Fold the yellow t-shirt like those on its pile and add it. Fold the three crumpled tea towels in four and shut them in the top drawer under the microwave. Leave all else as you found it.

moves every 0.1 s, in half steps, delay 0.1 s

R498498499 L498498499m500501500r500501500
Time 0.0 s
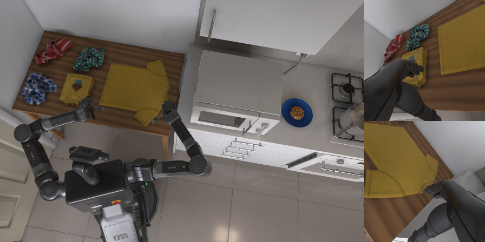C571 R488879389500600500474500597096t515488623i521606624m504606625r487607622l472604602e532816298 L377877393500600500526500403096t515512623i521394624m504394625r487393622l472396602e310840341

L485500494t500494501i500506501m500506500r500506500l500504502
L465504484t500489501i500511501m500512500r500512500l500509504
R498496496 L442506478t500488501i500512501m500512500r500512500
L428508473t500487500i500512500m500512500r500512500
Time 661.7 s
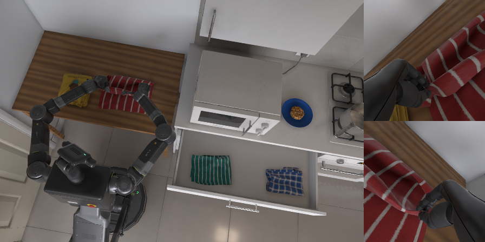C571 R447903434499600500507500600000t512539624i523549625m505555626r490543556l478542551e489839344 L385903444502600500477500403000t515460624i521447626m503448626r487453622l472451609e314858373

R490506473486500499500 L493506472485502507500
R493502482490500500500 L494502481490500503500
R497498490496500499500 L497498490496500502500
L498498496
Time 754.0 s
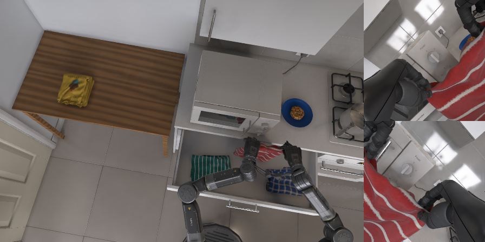C571 R647838328507588546490454588000t515538624i525552625m507554626r490543556l478542551e694827223 L603838334507588547465546418000t517461625i522447627m508450626r487453622l473451610e520835270

hold
L500498497
L500498497
hold
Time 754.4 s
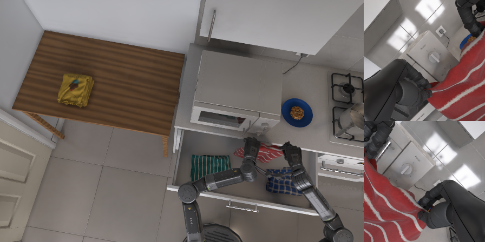C571 R647838328507588547490454588000t515538624i525552625m507554626r490543556l478542551e694827223 L603838334507588547466546418000t517461625i522447627m508450626r487453622l473451610e520834270

hold
hold
hold
hold
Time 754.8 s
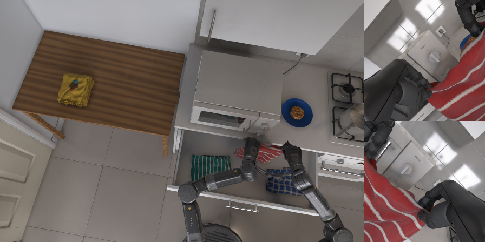C571 R647838328507588547490454588000t515538624i525552625m507554626r490543556l478542551e694827223 L603838334507588547465546418000t517461625i522447627m508450626r487453622l473451610e520834270

hold
hold
hold
hold
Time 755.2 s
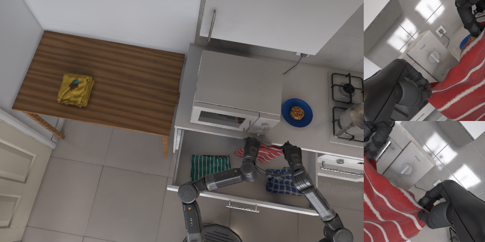C571 R647838328507588547490454588000t515538624i525552625m507554626r490543556l478542551e694827223 L603838334507588547465546418000t517461625i522447627m508450626r487453622l473451610e520834270

hold
hold
hold
hold
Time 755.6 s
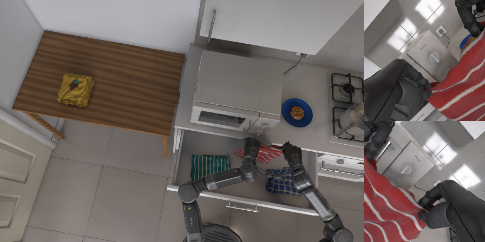C571 R647838328507588547490454588000t515538624i525552625m507554626r490543556l478542551e694827223 L603838334507588547466546418000t517461625i522447627m508450626r487453622l473451610e520834270

hold
hold
hold
hold
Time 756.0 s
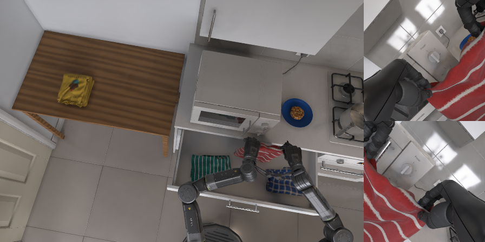C571 R647838328507588547490454588000t515538624i525552625m507554626r490543556l478542551e694827223 L603838334507588547466546418000t517461625i522447627m508450626r487453622l473451610e520834270

hold
hold
hold
hold
hold
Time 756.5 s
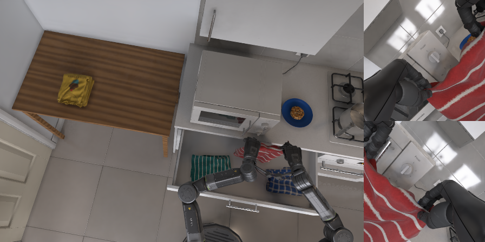C571 R647838328507588547490454588000t515538624i525552625m507554626r490543556l478542551e694827223 L603838334507588547466546418000t517461625i522447627m508450626r487453622l473451610e520834270

hold
hold
R499508494499500502500 L499508494499500502500
R500518490497500500500 L499518492497500500500
R501524488497500500500 L500524490496500499500
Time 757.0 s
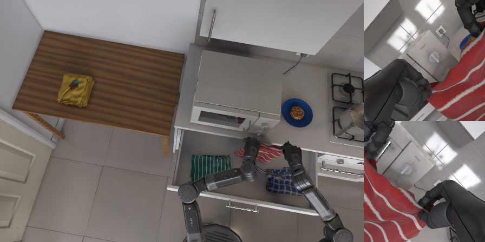C571 R647838328507588546490454588000t515538624i525552625m507554626r490543556l478542551e694827223 L603838334507588546465546418000t517461625i522447627m508450626r487453622l473451610e520835270

R501524488496500499500 L501524488496500499500
R501526486494500501500e506502495 L502526484496500502500
R499524482494500501500e510506493 L499526482496500502500
R498522479e510506493 L498522479496500499500e494508501
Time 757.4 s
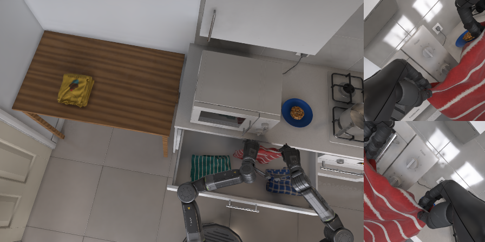C571 R647844326506590543490457590000t515538624i525552625m507554626r490543556l478542551e696829222 L604844332506590544465543417000t517461625i522447627m508450626r487453622l473451610e519837270

R498526476496500499500 L497524478494500501500
R497514473497500500500 L496514472497500500500
R494518464494500501500 L493520465496500502500
R494516461 L494516461
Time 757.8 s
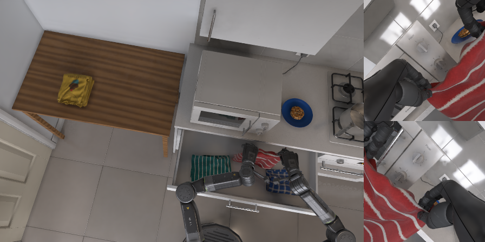C571 R647849321506591541491459591000t515538624i525552625m507554626r490543556l478542551e698830220 L603849327506591541465541416000t517461625i522447627m508450626r487453622l473451610e517839270

R493514458497500500500 L493514458496500499500
R493516455496500502500 L494516454496500499500
R493516452494500501500 L494516454494500501500
R491520454494500501500 L493518455
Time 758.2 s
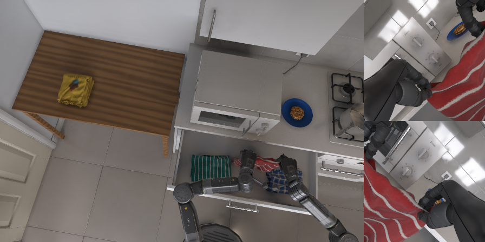C571 R646853313505592539491461592000t515538624i525552625m507554626r490543556l478542551e702831217 L602853319506592539465538415000t517461625i522447627m508450626r487453622l473451610e514840269

R493522458496500499500 L493522458494500501500e490502497
R494526461494500501500 L492526460494500501500
R495528459493500500500e513502485 L494526461494500501500
R492528460493498500500 L494530461493500502500
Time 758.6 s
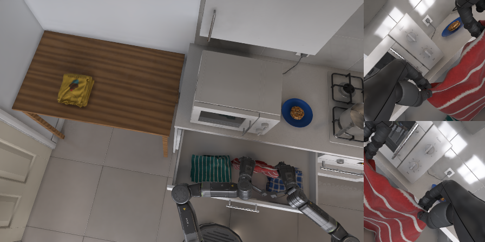C571 R644858304505593536491465593000t515538624i525552625m507554626r490543556l478542551e705833214 L601858310506593536465535413000t517461625i522447627m508450626r487453622l473451610e512841269

R492530460492500501500 L494532461492500501500
R493534462492500501500 L494534461492500501500
R494534464494500501500 L494534464
R494534464494500501500 L494534464493500502500
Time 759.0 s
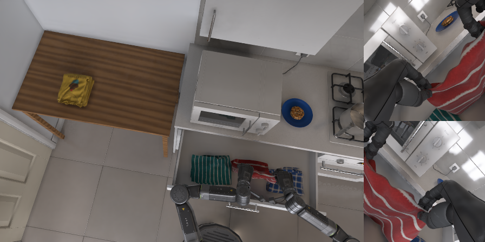C571 R643865296505595531491469595000t515538624i525552625m507554626r490543556l478542551e708834212 L599865302505595531464531412000t517461625i522447627m508450626r487453622l473451610e511844268

R496536462492500501500 L494536464490500503500
R494538461489500502500 L494538461489500502500
R494540461489500502500 L494540461490500500500
R493538465489500502500e506508495 L494540464490500500500e496514499
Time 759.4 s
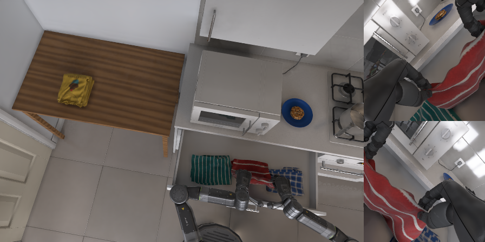C571 R642873288504597526492475596000t515538624i525552625m507554626r490543556l478542551e710837210 L598873295503597526464525410000t517461625i522447627m508450626r487453622l473451610e510848268

R495536469490500500500e502504497 L495536469489500502500
R497532478489498502500 L495532479488500503500
R497528488486500502500 L498528489488500503500
R500524497482500501500 L500524497483500503500
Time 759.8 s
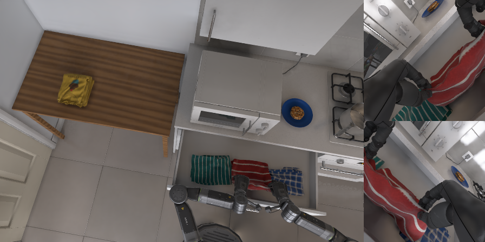C571 R641881282503598519492482598000t514538624i525552625m507554626r490543556l478542551e711839209 L597881288503598518464518409000t517461625i522447627m508450626r487453622l473451610e509850268

R499522502479500502500 L499520502479500502500
R499518504478500503500 L499518504476500502500
R499516504478500503500 L499518504478500503500
R501514506478500503500 L501514506478500503500
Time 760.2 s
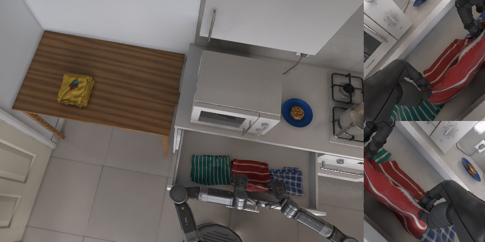C571 R641886282501600504492496600000t514538625i525552625m507554626r490543556l478542551e709840211 L597886288501600504463504407000t517461625i522447627m508450626r487453622l473451610e510853268

R501512508478500503500 L501512508480500503500i497526487
R502512511480500503500 L502512511480500503500
R501510513483500503500 L502510511482500501500
R502508511483500503500 L501508513483500503500
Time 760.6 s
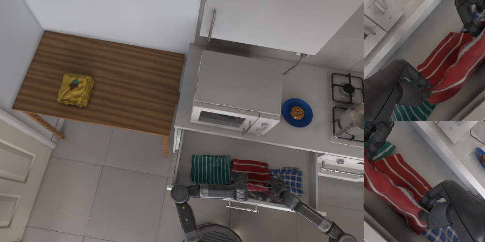C571 R641889283498599489492511599000t514538625i525552625m507554626r490543556l478542551e706841215 L598889290498599489464489408000t517461625i522447627m508450626r487453622l473451610e511854269

R502504514484500501500 L501506513486500502500
R502502514486500502500 L501504513486500502500
R501502513489500502500e487498515 L501502513487500501500
R500500507e490496510 L501500508
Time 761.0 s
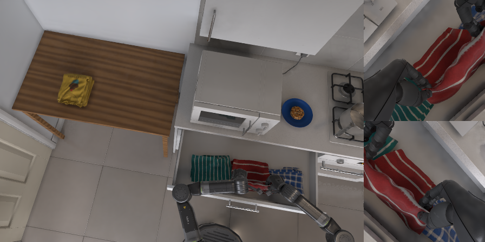C571 R642891286497597477492522597000t514538625i525552625m507554626r490543556l478542551e703841218 L598891292497597478464478409000t517461625i522447627m508450626r487453622l473451610e513855269

R500498503497500500500e494494505
Re500500500 L500496497500500500500
hold
hold
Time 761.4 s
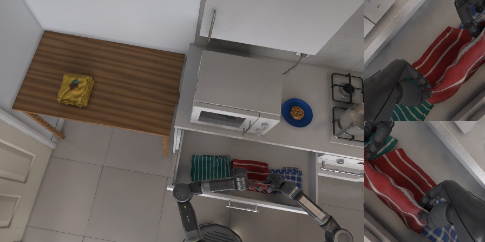C571 R642891287496597474491525596000t514538625i525552625m507554626r490543556l478542551e702840219 L598891293497597475464475410000t517461625i522447627m508450626r487453622l473451610e514855270

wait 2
L498498499
R500498500
L499498502
hold
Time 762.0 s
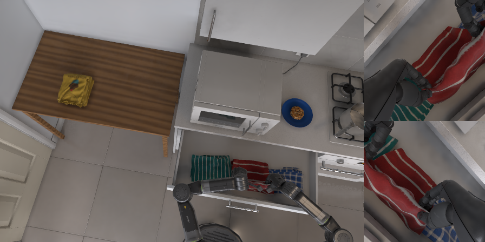C571 R642891287496597474492525596000t514538625i525552625m507554626r490543556l478542551e702841219 L598892293497597474464475410000t517461625i522447627m508450626r487453622l473451610e514855270

R498498499
L500498497
hold
R499500504 L499500502502500501500
R499504512503500500500 L499504512e500496500
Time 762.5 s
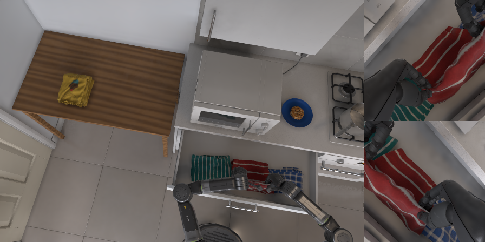C571 R642891287496597474492525596000t514538625i525552625m507554626r490543556l478542551e702841220 L598892294497597474464475410000t517461625i522447627m508450626r487453622l473451610e514855270

R500510517 L499510519503500500500
R499512522506500499500 L500512524504500498500
R500516524506500499500 L500518524506500499500
R501518526506500499500 L501518526506500499500
